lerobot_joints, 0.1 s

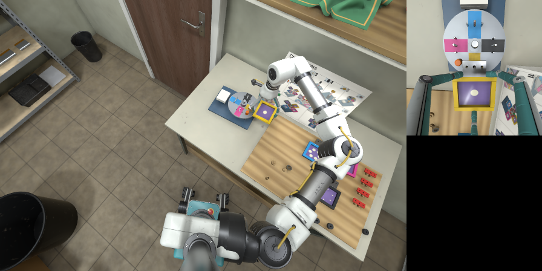R joints 101 40 -88 71 -89 95 -96, 661 -220 111, 1 -1 -100, 61 -79 1, 96, tips 0 -36 199, 32 19 200, -78 45 199. Torso joints 260. Base. Camera 137 1 958, 35 6 -93, 16 -99 -1
{"j1.pos": 101.1, "j2.pos": 40.2, "j3.pos": -88.2, "j4.pos": 71.3, "j5.pos": -89.4, "j6.pos": 95.2, "j7.pos": -96.2, "grip.pos": 55, "thumb_x.pos": 0.0, "thumb_y.pos": -36.4, "thumb_z.pos": 199.2, "index_x.pos": 31.9, "index_y.pos": 18.6, "index_z.pos": 199.8, "middle_x.pos": -78.2, "middle_y.pos": 45.1, "middle_z.pos": 198.7, "t1.pos": 260.3, "forward.pos": 0.0, "left.pos": 0.0, "turn_left.pos": 0.0}

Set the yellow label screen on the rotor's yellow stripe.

{"j1.pos": 100.5, "j2.pos": 40.3, "j3.pos": -88.3, "j4.pos": 71.5, "j5.pos": -89.6, "j6.pos": 94.6, "j7.pos": -96.1, "grip.pos": 46, "thumb_x.pos": 1.0, "thumb_y.pos": -22.0, "thumb_z.pos": 197.0, "index_x.pos": 12.7, "index_y.pos": 6.0, "index_z.pos": 194.8, "middle_x.pos": -59.3, "middle_y.pos": 34.3, "middle_z.pos": 202.7, "t1.pos": 260.3, "forward.pos": 0.0, "left.pos": 0.0, "turn_left.pos": 0.0}
